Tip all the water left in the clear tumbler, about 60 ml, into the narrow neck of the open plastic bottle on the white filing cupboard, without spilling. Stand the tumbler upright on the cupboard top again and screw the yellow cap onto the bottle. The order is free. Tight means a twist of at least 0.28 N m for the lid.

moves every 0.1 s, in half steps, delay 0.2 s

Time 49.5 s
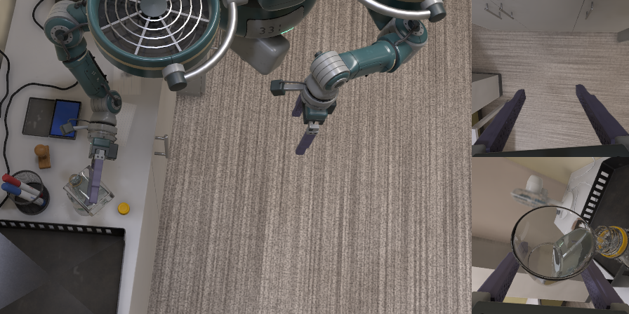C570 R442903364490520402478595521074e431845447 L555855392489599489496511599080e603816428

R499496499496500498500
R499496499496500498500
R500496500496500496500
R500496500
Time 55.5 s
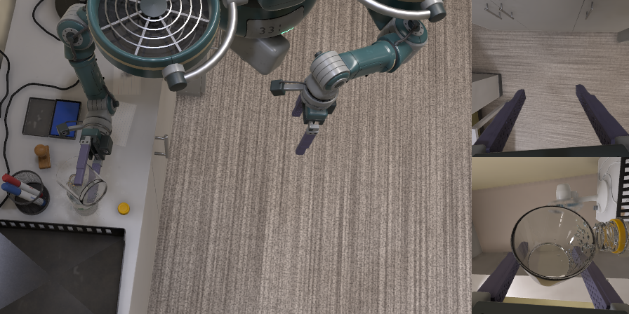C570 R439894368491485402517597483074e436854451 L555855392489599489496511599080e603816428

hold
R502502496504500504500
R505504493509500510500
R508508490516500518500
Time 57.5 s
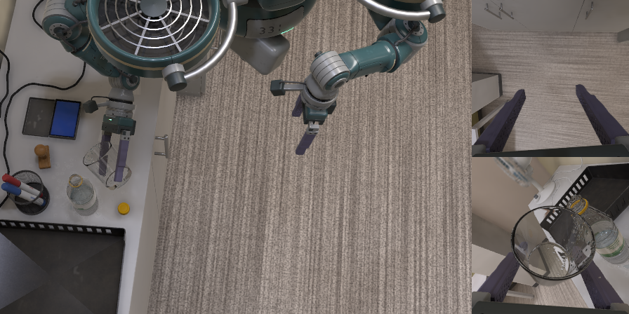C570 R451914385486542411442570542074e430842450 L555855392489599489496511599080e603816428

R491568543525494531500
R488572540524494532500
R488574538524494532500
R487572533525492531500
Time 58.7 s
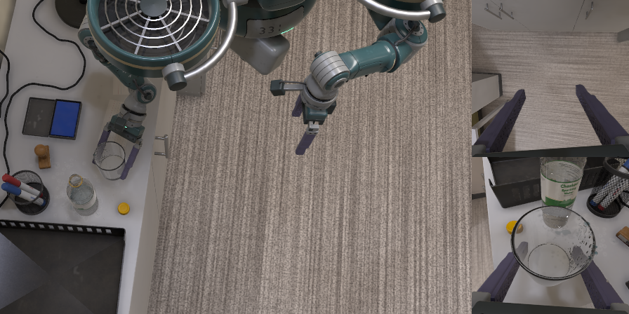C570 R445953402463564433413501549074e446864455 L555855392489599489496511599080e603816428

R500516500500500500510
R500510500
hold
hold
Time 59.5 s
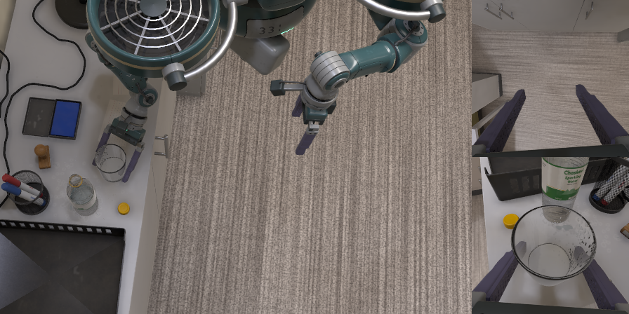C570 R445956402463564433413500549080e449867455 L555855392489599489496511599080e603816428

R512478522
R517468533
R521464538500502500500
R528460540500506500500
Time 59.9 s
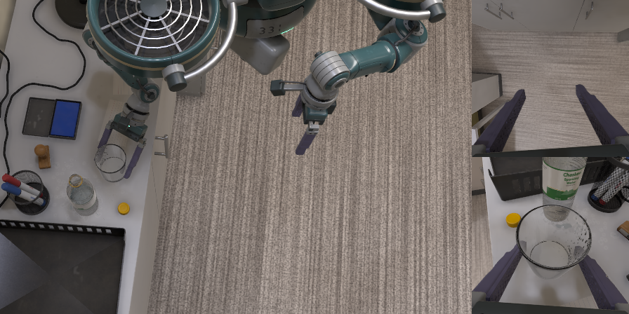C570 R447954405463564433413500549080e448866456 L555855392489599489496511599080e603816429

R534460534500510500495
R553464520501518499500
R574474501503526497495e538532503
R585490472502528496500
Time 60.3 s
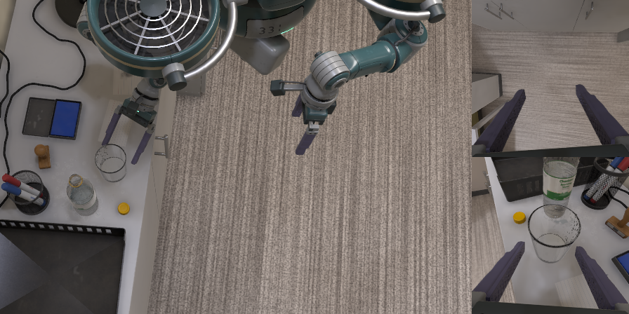C570 R453946412459565436415500553080e445863460 L555855392489599489496511599080e603816429

R581506449502524496495
R562518428501522499500
R539524414501520499495
R503524408500518500500
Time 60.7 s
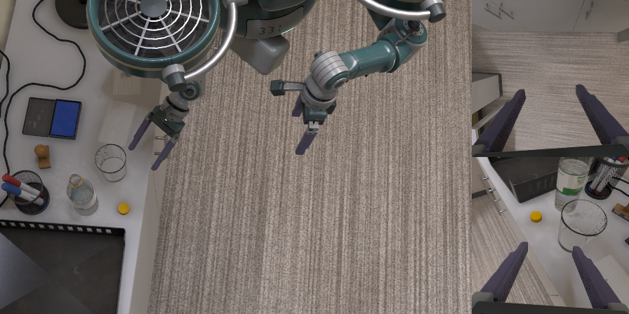C570 R467944407451567444425501566070e455871459 L555855392489599489496511599080e603816428

R469518412500514500495
R444510426500510500500
R434504441500508500495
R443502460500506500500
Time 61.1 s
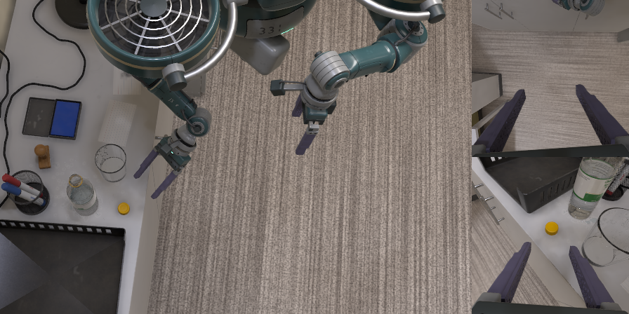C570 R468949388444567452435500576060e467876447 L555855392489599489496511599080e603816428

R460500477500504500495
R479498489
R492498497500500500495
hold
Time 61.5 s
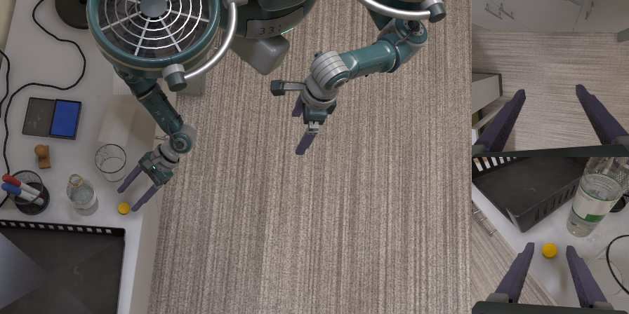C570 R458949381441567454438500579050e465875442 L555855392489599489496511599080e603816429

R501500501500500500497
R500500500
R499508499
R495518497
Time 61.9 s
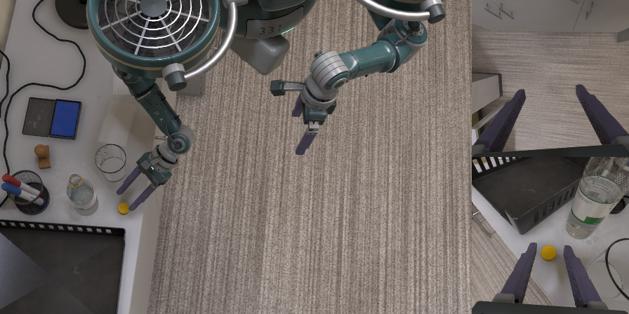C570 R457949380442567454438500579042e464874441 L555855392489599489496511599080e603816428

R493528493
R491536490
R491536490
R493530495
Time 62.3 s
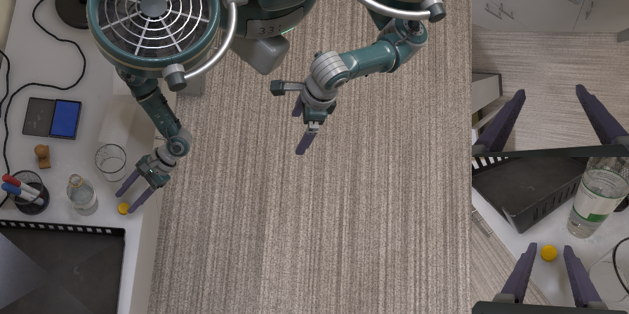C570 R456953379441567454438500579042e467875440 L555855392489599489496511599080e603816428

R496522498
R499518499
R499512499
hold
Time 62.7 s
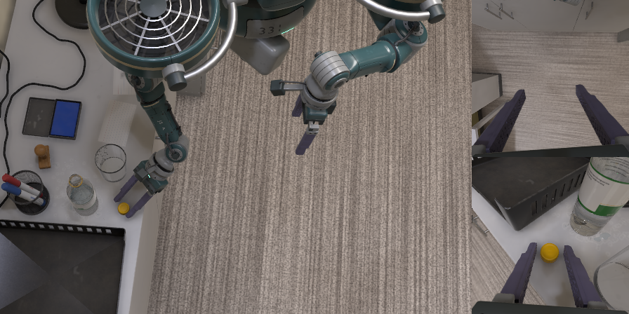C570 R455959378441567454438500579042e472875437 L555855392489599489496511599080e603816428

hold
hold
R499500501500500500460
R499500501500498500460
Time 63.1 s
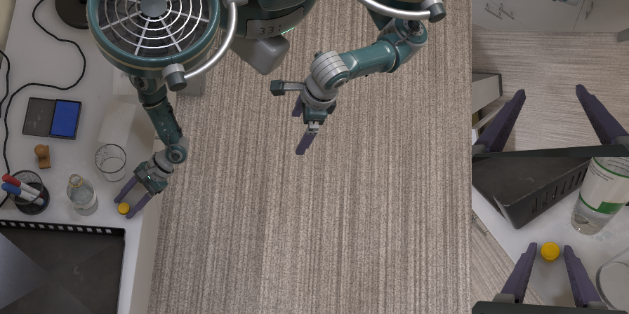C570 R455960378442567454438500579042e474875435 L555855392489599489496511599080e603816428

R499500499500498500460
hold
R500500500500500500467
hold
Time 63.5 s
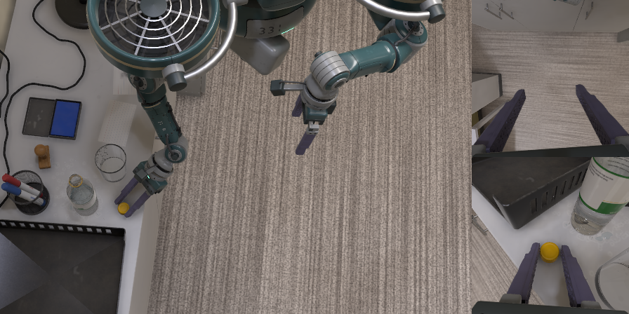C570 R455960378442567453438500578031e474875436 L555855392489599489496511599080e603816428

hold
hold
R499484499500502503500
R499464499498502504500
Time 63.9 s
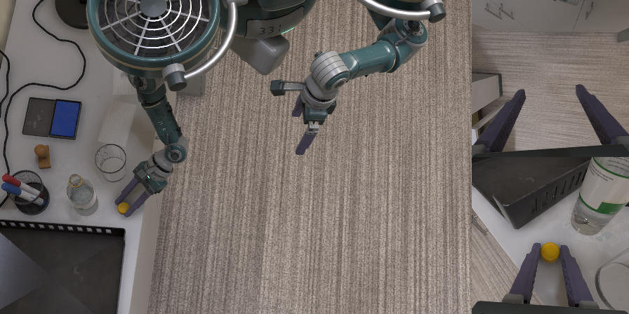C570 R455960378442567454438500578031e474875436 L555855392489599489496511599080e603816428

R497436500496500504500
R494414503494500505500
R490398504494500508500
R490392504494500508500
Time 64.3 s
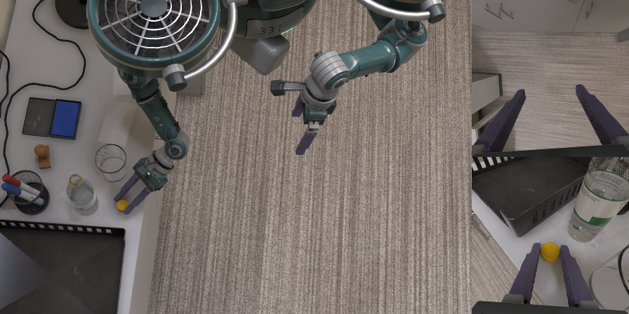C570 R454951378441565453438500578031e468875439 L555855392489599489496511599080e603816428

R486388505492500510500
R483388505492500510500
R478388506492502510500
R474392507494502511500
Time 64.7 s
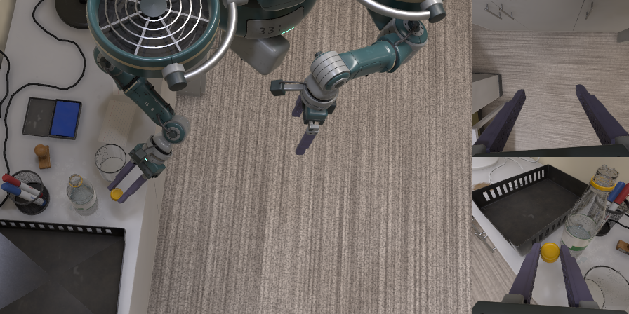C570 R453932379438561450438501578031e455870444 L555855392489599489496511599080e603816428

R464396508494502511500
R453402507492500512500
R437420508491500511500
R427444506491502511500
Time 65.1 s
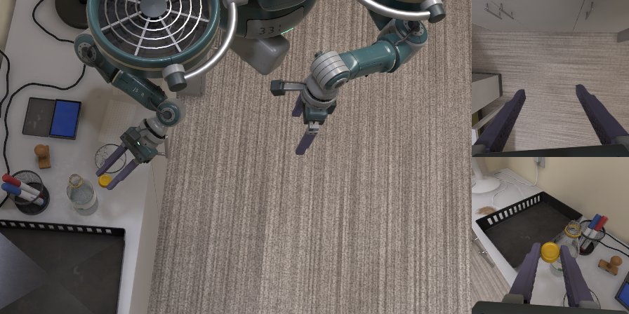C570 R446908381434554448438500578031e445863445 L555855392489599489496511599080e603816428

R436470504492502510500
R455492500495502507500
R476502500
R490502501
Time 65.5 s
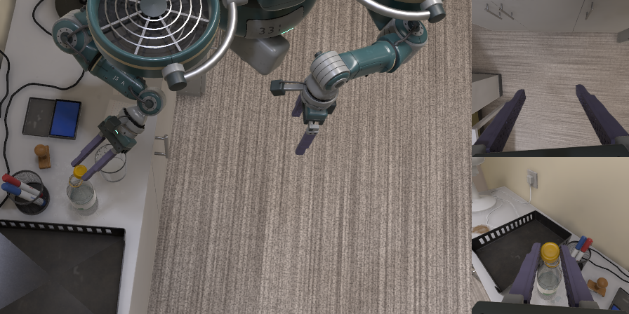C570 R435898382431547445438500579031e435852446 L555855392489599489496511599080e603816429

hold
hold
hold
R500512500
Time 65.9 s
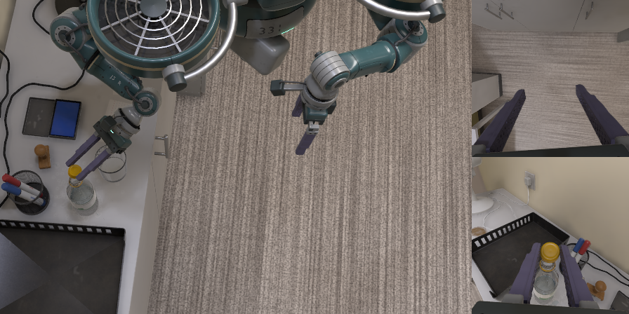C570 R432898382430546445439500579031e434850447 L555855392489599489496511599080e603816428

R499526499
R500534497
R500532497
R497524497
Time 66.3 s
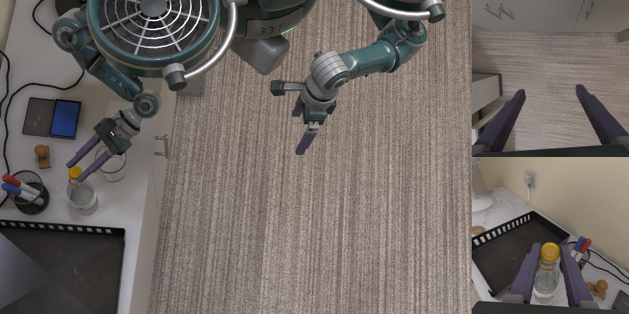C570 R432901382430546445439500579031e434851447 L555855392489599489496511599080e603816428

R495514497
R492506494
R492502494
R493502495503500497500
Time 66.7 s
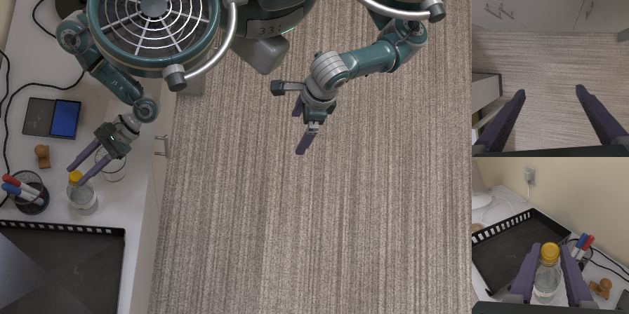C570 R431906381430546445439500579031e436854447 L555855392489599489496511599080e603816428

R497502497506500492500
R497504497511500485500
R499504499514500482500
R499504499515500481500
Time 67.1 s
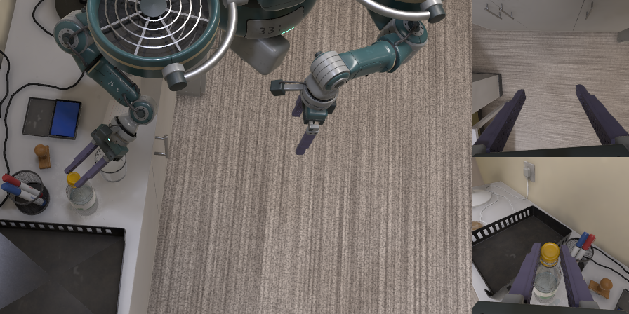C570 R430906380431550447439500579031e435853447 L555855392489599489496511599080e603816428

R499504499515500481500
R499504499514500485500
R501504501509500489500
R504506502
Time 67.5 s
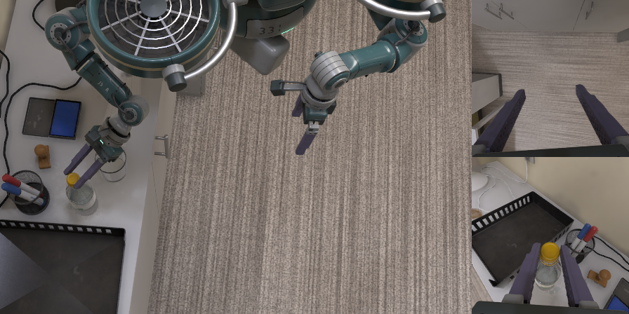C570 R429907380439563452439500579031e432846445 L555855392489599489496511599080e603816428

R503508503
hold
R501504501
hold
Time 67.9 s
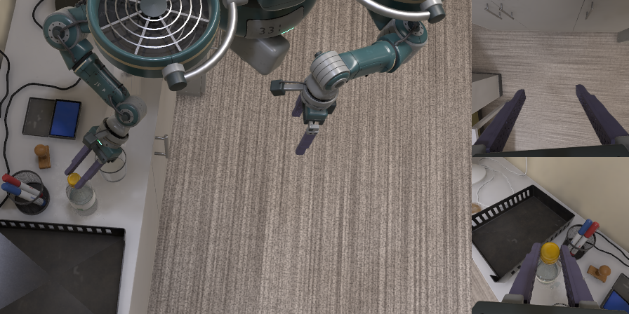C570 R430908380441567454439500579031e431845444 L555855392489599489496511599080e603816428

hold
hold
R500500500
hold
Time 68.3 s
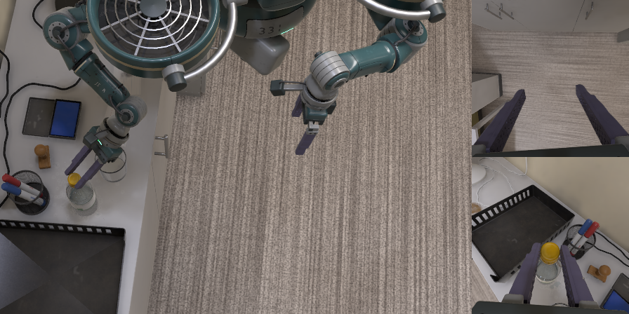C570 R430908380441567454439500579031e431845444 L555855392489599489496511599080e603816428

hold
hold
R500500500500500500540
R500500500500500500540
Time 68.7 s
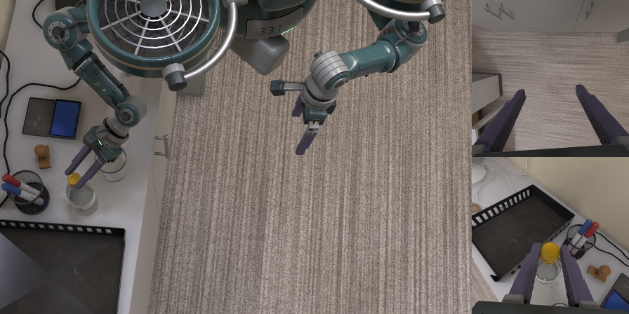C570 R430908380441567454439500579031e431845444 L555855392489599489496511599080e603816428

R500500500500500500540
R500500500500500500540
R500500500500500500540
R500500500500500500536
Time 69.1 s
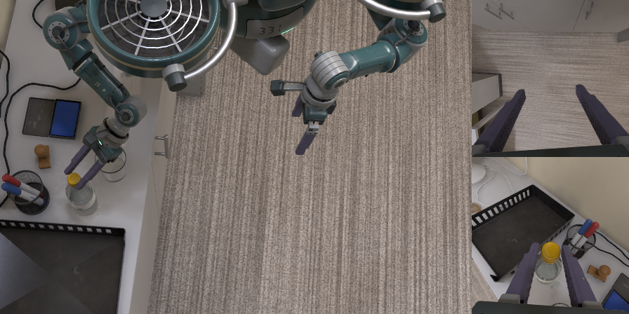C570 R430908380441567454439500579040e431845444 L555855392489599489496511599080e603816428

hold
hold
hold
hold
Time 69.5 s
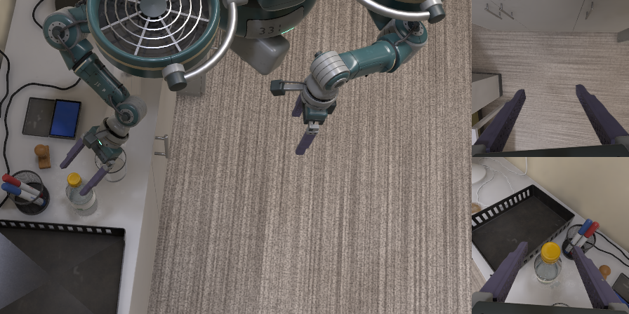C570 R430908380441567454439500579076e431845444 L555855392489599489496511599080e603816428

R500506500499500501500
R496522498497500503500
R492542497495500507500
R489564494492500510500
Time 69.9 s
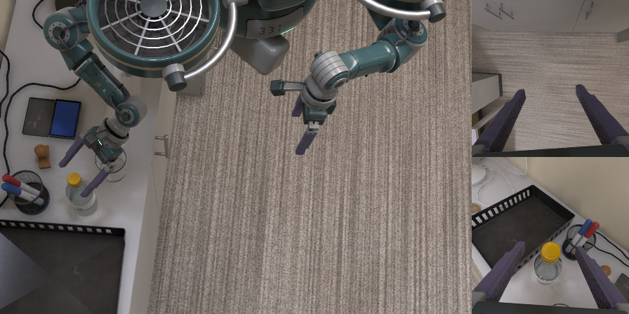C570 R430909380441566454439500579080e431845445 L555855392489599489496511599080e603816428

R492576494489500512500
R495580497489500512500
R499576499491498511500
R499574499492498510500
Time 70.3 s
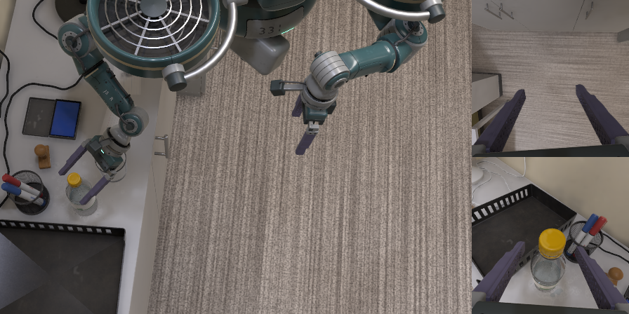C570 R428920379437560451439500579080e437855446 L555855392489599489496511599080e603816428

R500568500494498508496
R503554500495500507500
R501534501496500504500
R500516500
